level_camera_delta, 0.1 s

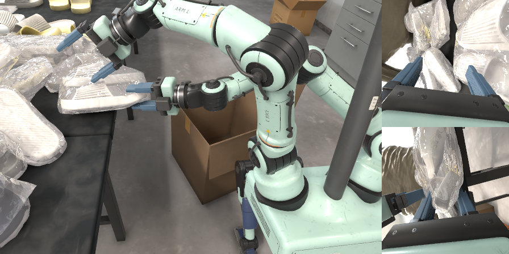R -141 410 583, -97 18 18, 18 98 -4, 45. L -263 306 576, -82 56 -10, 56 83 7, 94. Camera 1232, 3 66 75, 100 -4 0

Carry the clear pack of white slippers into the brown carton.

R499500500500500500491 L498502502501500501501
